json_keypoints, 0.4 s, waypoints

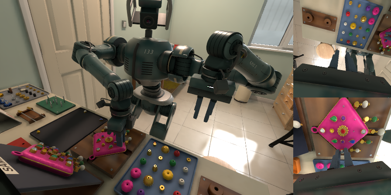R 440 152 58, 1 0 -100, -95 -30 -1, 13. L 333 385 210, -1 -1 -100, 7 -100 1, 20. Base. Camera 740 411 451, -78 -43 -46, -51 86 7
{"right": {"points": [438.7, 152.5, 178.3, 455.6, 157.4, 58.5, 424.4, 147.5, 58.1]}, "left": {"points": [333.9, 385.9, 330.2, 334.6, 364.7, 210.5, 332.0, 404.6, 210.1]}, "base": [0.0, 0.0, 0.000]}

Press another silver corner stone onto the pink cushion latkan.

{"right": {"points": [439.0, 151.4, 175.0, 449.1, 154.6, 55.0, 430.1, 148.5, 54.9]}, "base": [0.1, 0.1, 0.000]}
